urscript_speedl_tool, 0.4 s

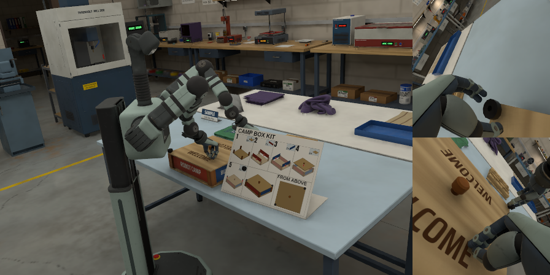R -46 708 1663, 1 100 0, 86 -1 51, 0, tips 9 36 101, 20 39 104, 4 43 105, -9 35 51. L 169 693 1736, 0 100 0, -100 0 -4, 45, tips 13 -10 104, 20 -69 106, 5 -68 105, -8 -34 55. Base. Camera 1613, -3 34 94, 99 10 0

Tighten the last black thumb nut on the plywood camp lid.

speedl(in_tool([-0.002, 0.000, 0.000, 0.00, 0.00, 0.00]), a=5) # right
rq_move(254) # right
set_thumb([0.000, 0.000, 0.000]) # right
set_index([0.000, 0.000, 0.000]) # right
set_middle([0.000, 0.000, 0.000]) # right
set_ring([0.000, 0.000, 0.000]) # right
speedl(in_tool([0.001, 0.000, 0.018, 0.01, 0.00, -0.79]), a=5) # left
rq_move(111) # left
set_thumb([0.000, 0.000, 0.000]) # left
set_index([0.000, 0.000, 0.000]) # left
set_middle([0.000, 0.000, 0.000]) # left
set_ring([0.000, 0.000, 0.000]) # left
set_base([0.000, 0.000, 0.000])
